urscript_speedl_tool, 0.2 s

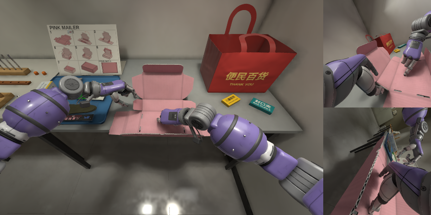R 36 492 350, 5 84 54, -99 -1 12, 63, tips 9 -6 124, 12 101 124, 6 44 69, -10 41 62. L -142 406 403, 45 89 10, -70 42 -58, 22, tips 15 -21 124, 15 -72 125, 7 -44 75, -10 -40 66. Base. Head 0 49. Camera 1264, 0 75 66, 100 0 0

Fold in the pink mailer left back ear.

speedl(in_tool([0.000, 0.000, 0.000, 0.00, 0.00, 0.00]), a=5) # right
rq_move(90) # right
set_thumb([0.000, 0.000, 0.000]) # right
set_index([0.000, 0.005, 0.000]) # right
set_middle([0.000, 0.000, 0.005]) # right
set_ring([0.000, 0.000, 0.005]) # right
speedl(in_tool([-0.008, 0.006, -0.003, 0.19, -0.14, 0.67]), a=5) # left
rq_move(196) # left
set_thumb([0.000, 0.000, 0.000]) # left
set_index([0.000, 0.000, 0.000]) # left
set_middle([0.000, 0.000, 0.000]) # left
set_ring([0.000, 0.000, 0.000]) # left
set_base([0.000, 0.000, 0.00])
set_head([0.00, 0.00])
